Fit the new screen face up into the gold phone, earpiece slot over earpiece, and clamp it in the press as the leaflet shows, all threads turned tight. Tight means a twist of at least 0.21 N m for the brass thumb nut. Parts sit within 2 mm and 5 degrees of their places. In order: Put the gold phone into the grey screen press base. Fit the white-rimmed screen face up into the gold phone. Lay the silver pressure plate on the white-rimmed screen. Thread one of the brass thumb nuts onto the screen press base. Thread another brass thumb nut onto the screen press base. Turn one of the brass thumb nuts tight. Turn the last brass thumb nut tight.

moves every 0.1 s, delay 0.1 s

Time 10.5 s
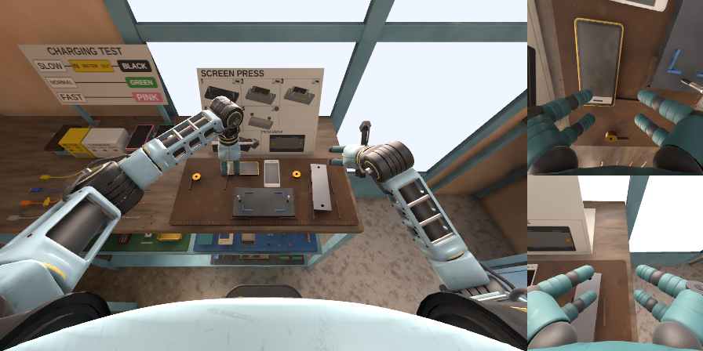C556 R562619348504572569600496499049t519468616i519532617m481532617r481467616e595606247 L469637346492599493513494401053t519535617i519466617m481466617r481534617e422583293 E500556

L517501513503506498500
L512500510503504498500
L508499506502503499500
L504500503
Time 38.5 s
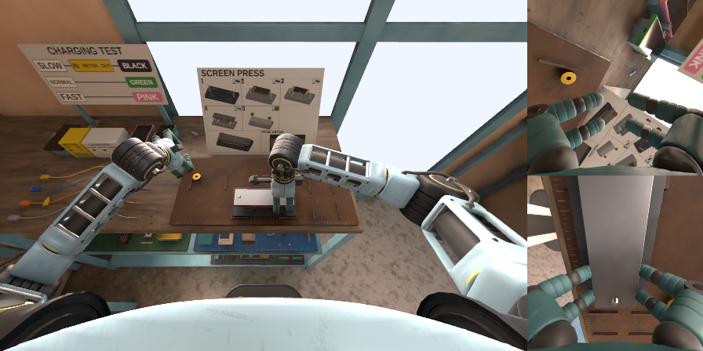C556 R510640318503600499499501600050t519467617i519533618m481533618r481467618e579586289 L430618347495572569451438561026t519521609i519479609m481479609r481521609e390599249 E500556

R501505499
hold
hold
hold
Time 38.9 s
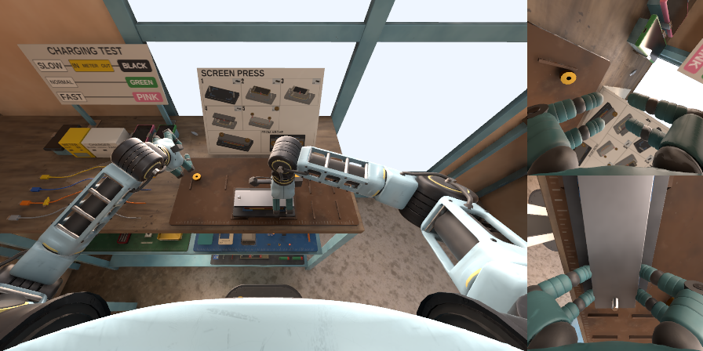C556 R510642318503600499499501600050t519467617i519533618m481533618r481467618e579586289 L430618347495572569451438561026t519521609i519479609m481479609r481521609e390599249 E500556

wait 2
Rt500508498i500486496m500487496r500513497 L503506498494493494500
R501498499t500501500i500501500m500501500r500501500 L506513497487485487500
R501497499t500497502i500503503m500503503r500497503 L509519496478474479500e523510528
R501496499t500495505i500504506m500504506r500496506 L510521496472466476500e518499538
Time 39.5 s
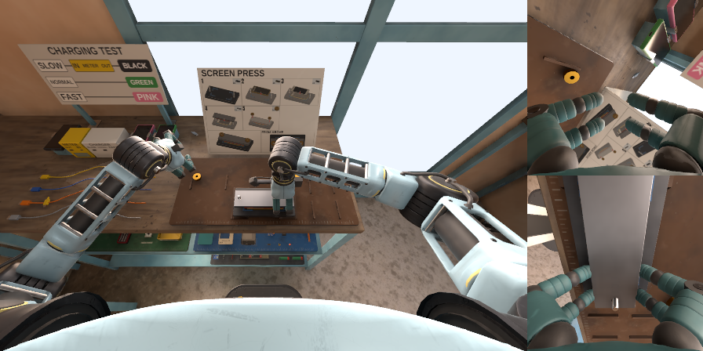C556 R510642318503600500499500600051t519467617i519534618m481534618r481466618e579586289 L431620347495576565444444561026t519521609i519479609m481479609r481521609e393600251 E500556

R501492499t500496504r500497505 L510521496469460477500e512487546
R501487499500500500500t500504497i500494495m500495495r500505495 L509521496467457480500e509480548
R502475502t500512489i500488488m500489488r500511488 L509522495467455484500e511477547
R505467507500498500500r500510488 L508523495468456488500e515481542
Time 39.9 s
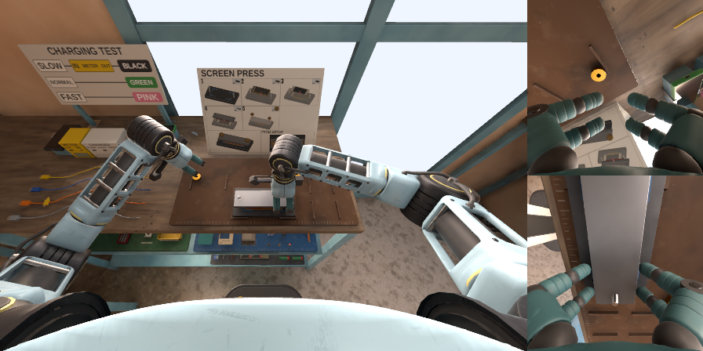C556 R510640318502600499499501600057t519463621i519537623m481536622r481464622e580586289 L434628345497594534411482542026t519521609i519479609m481479609r481521609e397599263 E500556

R514470523500489501500t500509492i500507502m500492491r500508491 L507523496475466493500e517490529
R524481538499479501500t500503499i500508506m500497498r500503498 L505523496484478496500
R531491550499470502500t500504498i500490494m500493497r500507497 L504519497492489499500
R533498553500466502500i500494495m500498499r500503499 L502515498
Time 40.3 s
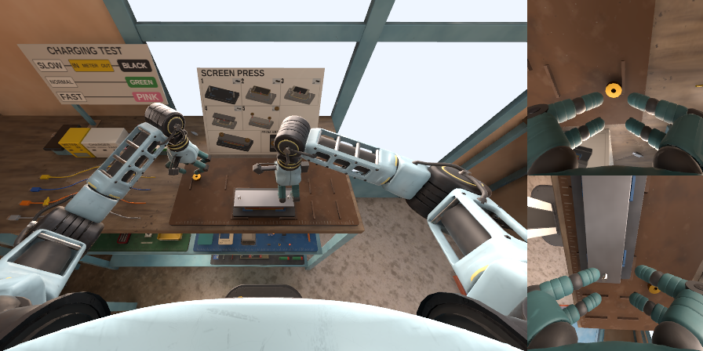C556 R513631323502600500492500600040t519476610i519531616m481526611r481474611e582581291 L436635343499600504400499506026t519521609i519479609m481479609r481521609e402594274 E500556

R530507548500470502500t500503499i500492492m500498499 L501509499
R525516539501476501500t500501500i500502500m500498499r500502499 L500506499
R517522526501486501500t500505497i500493497m500490495r500509495
R510524514t500500501i500499498m500499500r500501500
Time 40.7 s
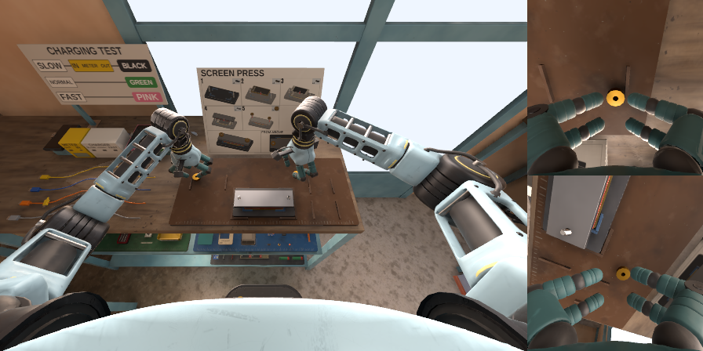C556 R524632341500600498455501589030t519479609i519525611m481522609r481478609e582576292 L437640343499600500400499499026t519521609i519479609m481479609r481521609e403595274 E500556

R504521506501498500500t500499501
R502515501t500499501i500497498m500503501r500497501
R501510500t500499500i500498499m500502501r500498501
R501506499
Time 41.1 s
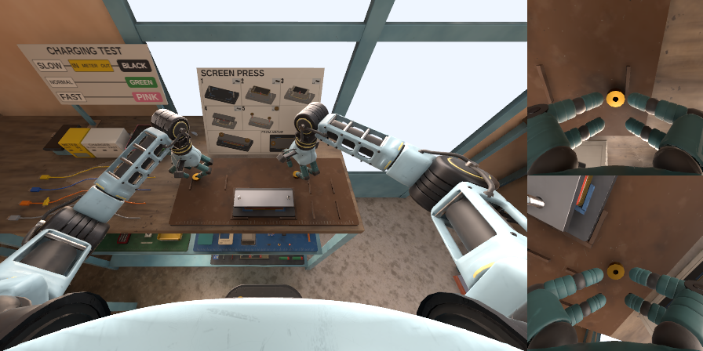C556 R526639345499600499450501586028t519479609i519523609m481520609r481480609e581578292 L437641343500600500400499499026t519521609i519479609m481479609r481521609e403595274 E500556

hold
R500501499
hold
hold
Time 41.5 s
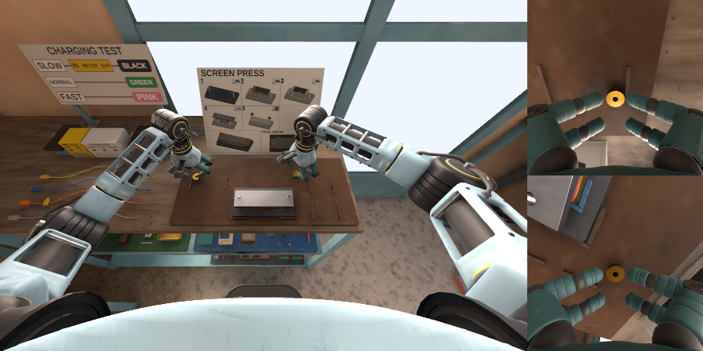C556 R526641345500600499450501586026t519479609i519521609m481521609r481479609e581578292 L437641343499600500400499500026t519521609i519479609m481479609r481521609e403595274 E500556

R499507498501500500500t500505500i500495500m500495500r500505500 L501507498500500499500t500495500i500505500m500505500r500495500
R498514497 L502515497
R498519497t500505500i500495500m500495500r500505500 L502521497t500495500i500505500m500505500r500495500
R499519498t500505500i500495500m500495500r500505500 L501521498t500495500i500505500m500505500r500495500
R499514499t500505500i500495500m500495500r500505500 L501516499501500500500t500495500i500505500m500505500r500495500
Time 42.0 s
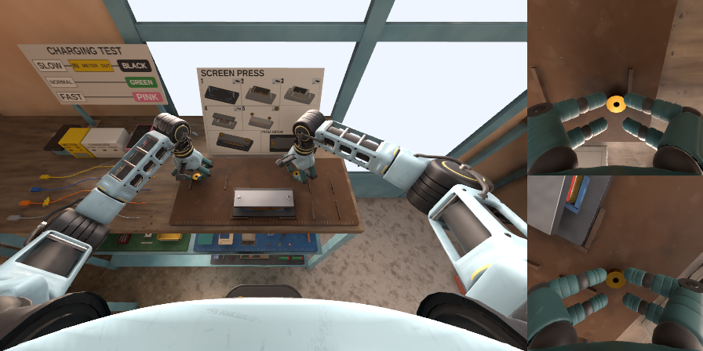C556 R526644345500600500450500586018t519483609i519518609m481517609r481483609e580580292 L437644342500600500400500500018t519517609i519483609m481483609r481517609e404596273 E500556

R500510499t500505500i500495500m500495500r500505500e495507498 L501509499t500495500i500505500m500505500r500495500
R500505499t500505500i500495500m500495500r500505500 L501504499t500495500i500505500m500505500r500495500
Rt500505500i500495500m500501500r500505500 L500502499t500495500i500505500m500505500r500495500
R500501499t500505500i500495500m500502500r500505500 Lt500495500i500505500m500505500r500495500
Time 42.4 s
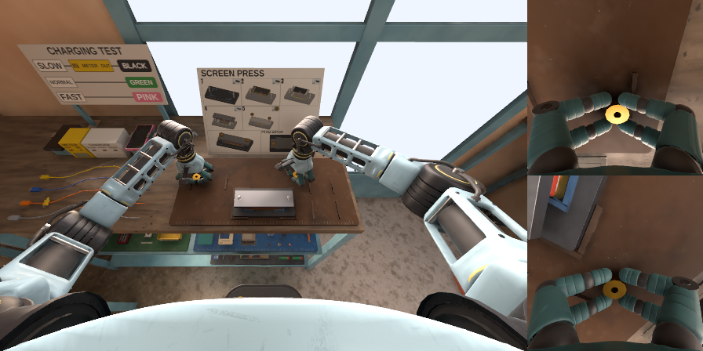C556 R525649345500600500450500586006t519490609i519511609m481511609r481489609e579582291 L437649342500600500400500500005t519510609i519489609m481489609r481511609e404597273 E500556

Rt500505500i500495500r500499500 L500501499t500495500i500505500m500505500r500495500
Rt500502500i500497500m500499500r500501500 Lt500499500i500502499m500502499r500498499
Rt500501498i500497497m500495497r500503497 Lt500497498i500506496m500505496r500495496
Rt500502496i500495495m500492495r500507495 Lt500495496i500509493m500509493r500491493
